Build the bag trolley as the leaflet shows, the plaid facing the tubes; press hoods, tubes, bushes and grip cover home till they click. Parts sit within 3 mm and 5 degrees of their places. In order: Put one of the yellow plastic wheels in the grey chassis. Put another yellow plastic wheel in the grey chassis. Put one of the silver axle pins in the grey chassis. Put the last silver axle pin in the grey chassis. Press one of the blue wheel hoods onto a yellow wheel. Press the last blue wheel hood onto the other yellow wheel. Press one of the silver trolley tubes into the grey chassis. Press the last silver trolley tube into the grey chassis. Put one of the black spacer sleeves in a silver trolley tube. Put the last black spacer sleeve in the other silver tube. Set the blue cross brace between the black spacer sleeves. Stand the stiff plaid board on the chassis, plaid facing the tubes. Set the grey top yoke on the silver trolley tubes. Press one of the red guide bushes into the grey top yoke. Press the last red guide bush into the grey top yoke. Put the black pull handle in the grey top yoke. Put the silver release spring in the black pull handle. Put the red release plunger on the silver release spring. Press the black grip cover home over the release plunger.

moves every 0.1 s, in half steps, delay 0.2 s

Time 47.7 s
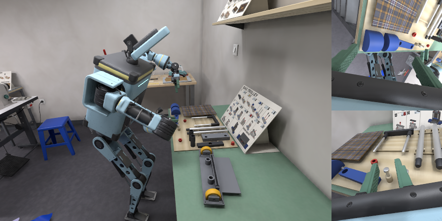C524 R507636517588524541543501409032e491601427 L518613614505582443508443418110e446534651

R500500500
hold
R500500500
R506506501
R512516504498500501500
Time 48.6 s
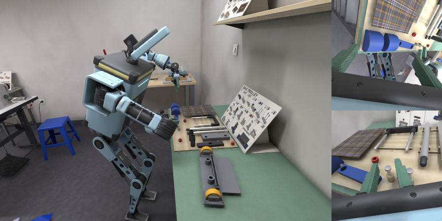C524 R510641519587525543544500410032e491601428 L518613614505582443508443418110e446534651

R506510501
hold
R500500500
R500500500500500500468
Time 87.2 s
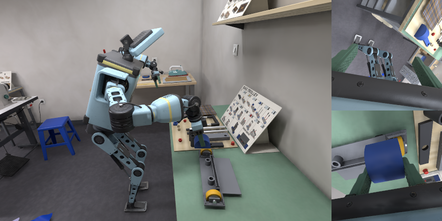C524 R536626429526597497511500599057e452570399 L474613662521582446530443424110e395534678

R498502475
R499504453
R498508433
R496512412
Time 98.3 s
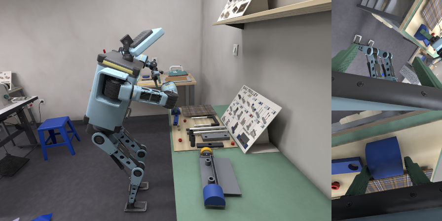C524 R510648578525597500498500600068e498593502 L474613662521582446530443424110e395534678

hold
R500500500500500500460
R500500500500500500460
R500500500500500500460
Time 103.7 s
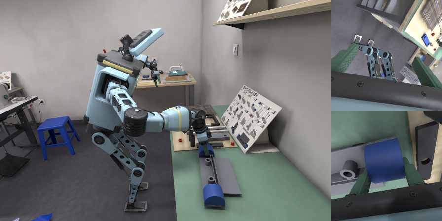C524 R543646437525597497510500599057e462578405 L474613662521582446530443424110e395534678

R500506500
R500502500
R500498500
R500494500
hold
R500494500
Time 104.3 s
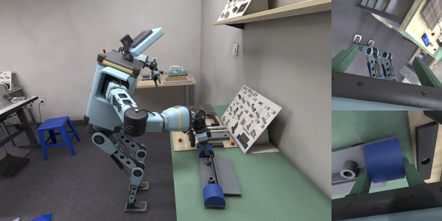C524 R543646437525597497510500599057e462578405 L474613662521582446530443424110e395534678

hold
hold
R500500500e502492499
R500504500499500498514
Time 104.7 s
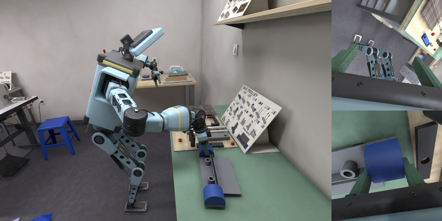C524 R543646437525597498510500599057e462578405 L474613662521582446530443424110e395534678

R500502500499500498511
hold
R500502500
hold
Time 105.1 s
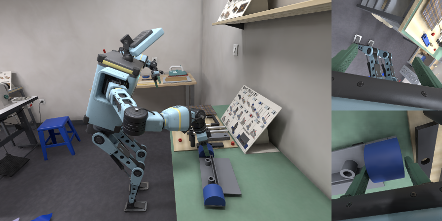C524 R543646437526597497510500600068e462577405 L474613662521582446530443424110e395534678

hold
hold
R496488500
R491472501
R488454500
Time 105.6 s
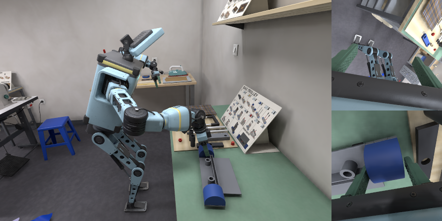C524 R543646437526597497510500600068e462578405 L474613662521582446530443424110e395534678

R486444504498496501500
R490454511496482500500
R496470519492468503500
R502480529489452505500
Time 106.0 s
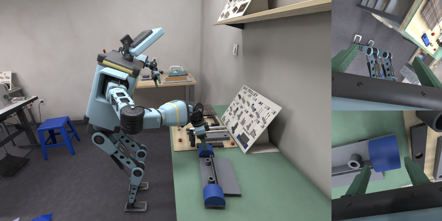C524 R541636438526597497507501600068e460574403 L474613662521582446530443424110e395534678

R505484537487442506500
R505486537487436506500
R503488538484434505466
R504490540484432505500e529492515
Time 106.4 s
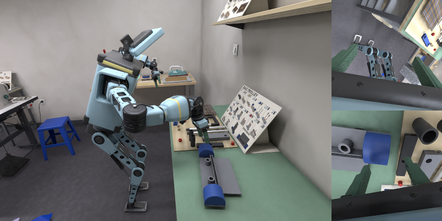C524 R541632445523597498469509595068e463574405 L474613662521582446530443424110e395534678

R504490540486434504500
R506492539489434505500
R504496540487432506500
R506498539486432504500
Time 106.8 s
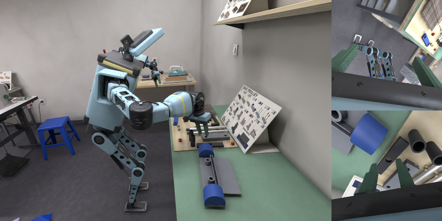C524 R542629453521598499427516566034e469573408 L474613662521582446530443424110e395534678

R506500539488432503500
R503502538489432505500
R503504538490434504500e526496522
R506506539489432502500e526494522
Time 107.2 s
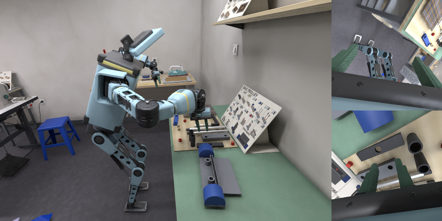C524 R543629462517599500403517519034e475573412 L474613662521582446530443424110e395534677

R506508539489432502500
R503514538490432504500
R504512540490432504500
R506516539490432504500
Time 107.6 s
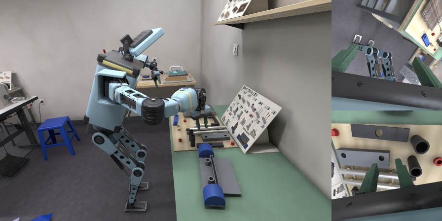C524 R544631471514599501406514468034e480573417 L474613662521582446530443424110e395534678

R505516537490432504500
R505520537492432503500
R505520537492434503500e523500528
R503524538492432503500e524500530
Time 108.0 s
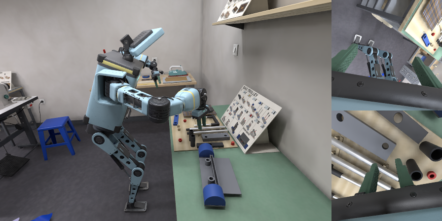C524 R545634479511599500435507424034e486574423 L474613662521582446530443424110e395534678

R505524537494434502500e521504529
R504524533495444503500
R504518526497454502500
R502514518497466502500
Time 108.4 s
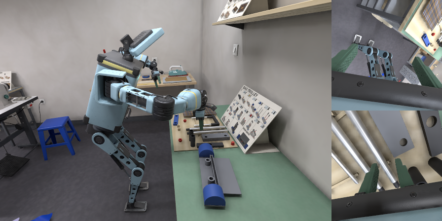C524 R546640487508600500479502402034e491575429 L474613662521582446530443424110e395534678

R502508511498480501500
R500504507500490500500
hold
hold
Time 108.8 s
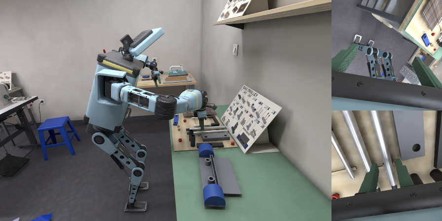C524 R547642491507600500501500400034e494576433 L474613662521582446530443424110e395534678

hold
R502510499
R503524498
R503540498
R503546498500498500500
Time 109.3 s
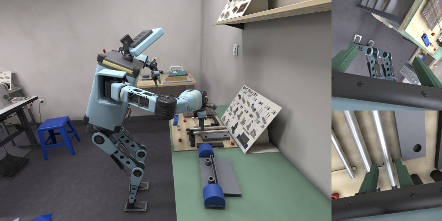C524 R547643491507600500502500400034e494577433 L474613662521582446530443424110e395534678

R502540499
R500528500
R500514500
hold
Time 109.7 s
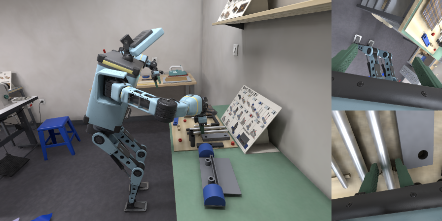C524 R547652490506600500502500400034e493581435 L474613662521582446530443424110e395534678

hold
R500500500500500500466
hold
hold
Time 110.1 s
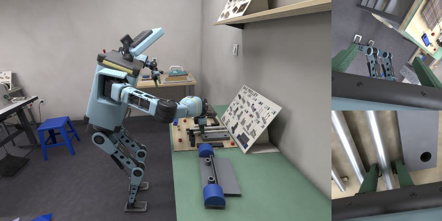C524 R547654490507600500503500400034e493582435 L474613662521582446530443424110e395534678

hold
hold
hold
R500486500
R499470498
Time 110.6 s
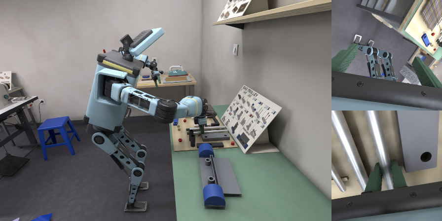C524 R547654490507600500503500400019e493582435 L474613662521582446530443424110e395534678

R499452491500502496500
R495438482499502491500e491464470
R492422465496504486500
R489412450494506480500
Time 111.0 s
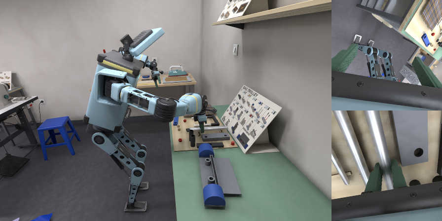C524 R547646489509600500502500400019e493579433 L474613662521582446530443424110e395534678

R488412437494508473500
R487420428494510468500
R487434416492510465500
R485452410491512463500
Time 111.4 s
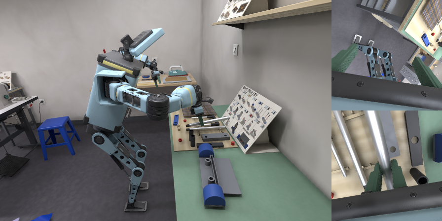C524 R545628477526596495496496400019e485570421 L474613662521582446530442424110e395534677

R486472404491512460500
R487490402492512458500
R488504399492512458500
R487512402492512458500
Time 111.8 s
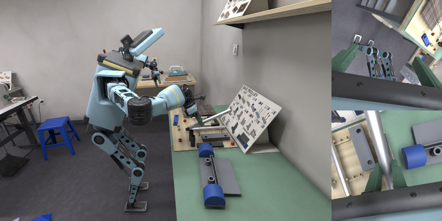C524 R541618457552584486486492401019e468567407 L474613662521582446530442424110e395534678

R485516403490514459500
R484514401490514459500
R483508399492512458500
R482504400490512459500
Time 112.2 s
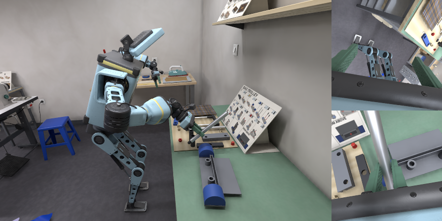C524 R538621436574563474473492404019e447568398 L474613662521582446530442424110e395534678

R479496400489512457500
R480486406490510459500
R482482416492510462500
R486482433494508468500
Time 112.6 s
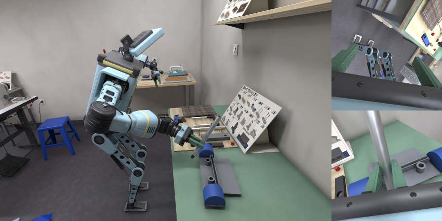C524 R534621414586535464463495407019e432566395 L474613662521582446530443424110e395534677

R489486453496506479500
R492488469497504488500
R496494486497504492500
hold
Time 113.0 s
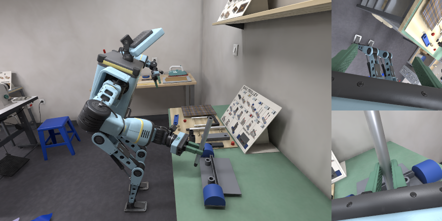C524 R531618401590516458458500409019e427564394 L474613662521582446530443424110e395534678

R500500500500500500500
hold
hold
R506498494498500497500
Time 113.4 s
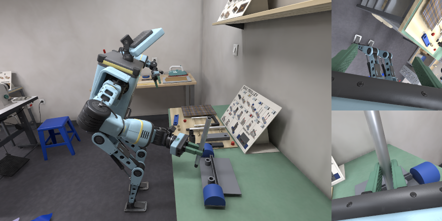C524 R530617399589514457457500410019e427564394 L474613662521582446530443424110e395534678

R514498484496500493500
R522500472494500490500
R529498463493500485500
R531498459492500484500
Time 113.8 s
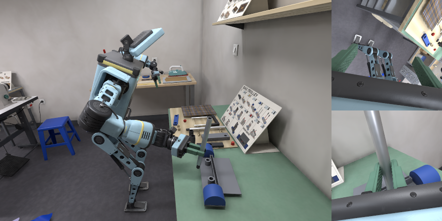C524 R532617397590510457457500410019e428565394 L474613662521582446530443424110e395534678

R532498461492500484500
R524498471494502487500
R516498480496502490500
R506506491
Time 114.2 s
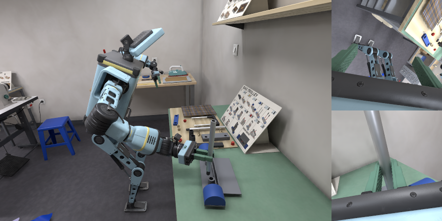C524 R539617388590496457457499410019e433568395 L474613662521582446530443424110e395534678

R501514497
R500520500
R500524500e515504502
R500528500
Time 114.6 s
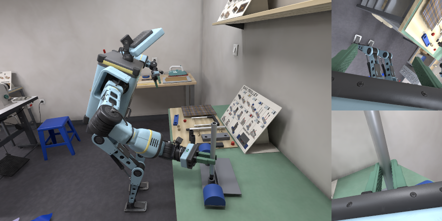C524 R540619387590493456456500410019e436571395 L474613662521582446530443424110e395534678

R500528500
R500530500
R500522500
R500512500
